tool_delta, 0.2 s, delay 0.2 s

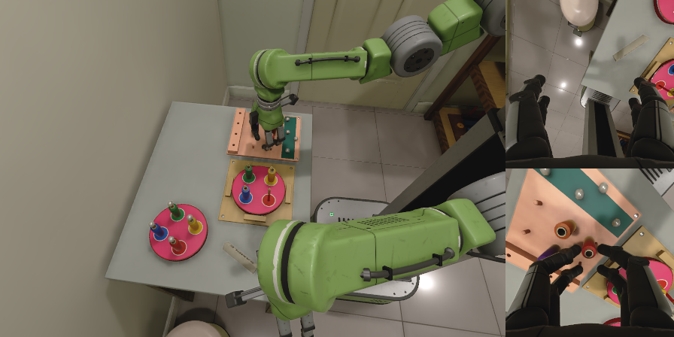R 36 646 487, 0 100 0, 51 0 -86, 23, tips 18 -20 147, 18 19 147, -18 19 147, -18 -19 147. L 49 532 57, 1 100 0, -26 0 96, 126, tips 18 74 147, 18 -74 147, -18 -74 147, -18 74 147. Base. Camera 696, -1 86 51, 100 1 0

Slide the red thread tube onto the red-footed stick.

R501500501500500500477t500514495i500481493m500481493r500520493 L500500500 B500500500
